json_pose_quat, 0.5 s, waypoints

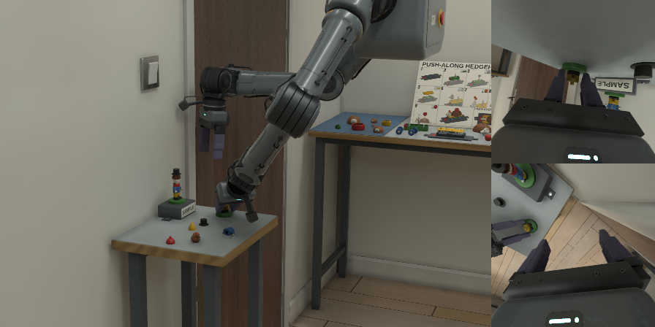R 527 26 149, 5 6 -100, 73 -68 0, 94. L 424 147 29, 55 -56 -62, 71 70 -1, 32. Camera -435 2007 633, 38 -89 -23, -92 -40 0
{"right": {"position": [0.527, 0.026, 0.149], "rotation": [0.015, -0.915, -0.401, -0.035], "gripper": 0.094}, "left": {"position": [0.424, 0.147, 0.029], "rotation": [0.401, 0.347, 0.830, -0.173], "gripper": 0.032}}

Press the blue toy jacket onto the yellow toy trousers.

{"left": {"position": [0.411, 0.161, 0.051], "rotation": [0.375, 0.291, 0.866, -0.157], "gripper": 0.055}}
